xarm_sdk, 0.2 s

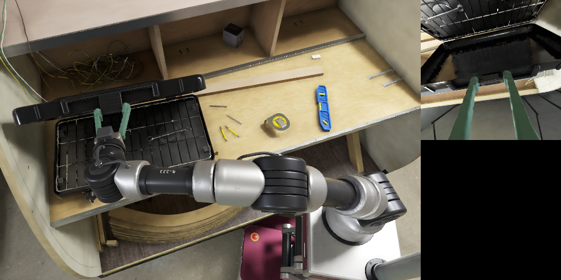R 772 -86 318, 37 -87 -34, 92 40 -1, 60. Camera 428 343 951, 9 -52 -85, -99 -16 -1
arm.set_servo_cartesian([772.3, -85.8, 318.1, -177.5, 70.3, 115.7])
arm.set_gripper_position(530)

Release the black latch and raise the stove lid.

arm.set_servo_cartesian([790.2, -123.8, 348.0, -177.1, 75.8, 116.9])
arm.set_gripper_position(416)
